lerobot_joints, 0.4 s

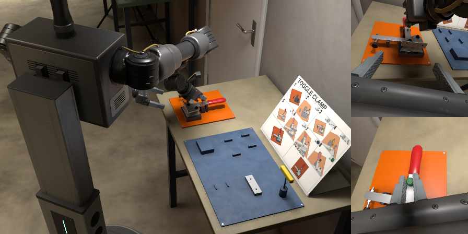R joints 83 13 -132 92 -71 -52 34, 593 -272 954, 63 -39 -67, -54 -84 -1, 15. L joints 29 16 -67 93 -13 -22 -144, 489 -106 965, 43 -81 -40, -88 -47 0, 105. Torso joints 911. Camera -900 -823 2086, 71 33 -62, 41 -91 -2
{"right_j1.pos": 82.5, "right_j2.pos": 13.2, "right_j3.pos": -132.4, "right_j4.pos": 91.9, "right_j5.pos": -70.6, "right_j6.pos": -52.2, "right_j7.pos": 34.2, "right_grip.pos": 14, "left_j1.pos": 29.3, "left_j2.pos": 16.1, "left_j3.pos": -66.9, "left_j4.pos": 93.4, "left_j5.pos": -12.9, "left_j6.pos": -21.5, "left_j7.pos": -144.0, "left_grip.pos": 95, "t1.pos": 911.3}

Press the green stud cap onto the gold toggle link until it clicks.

{"right_j1.pos": 80.6, "right_j2.pos": 13.2, "right_j3.pos": -130.9, "right_j4.pos": 89.7, "right_j5.pos": -70.5, "right_j6.pos": -53.1, "right_j7.pos": 32.0, "right_grip.pos": 6, "left_j1.pos": 29.3, "left_j2.pos": 16.1, "left_j3.pos": -66.9, "left_j4.pos": 93.3, "left_j5.pos": -12.8, "left_j6.pos": -21.6, "left_j7.pos": -144.0, "left_grip.pos": 95, "t1.pos": 911.3}
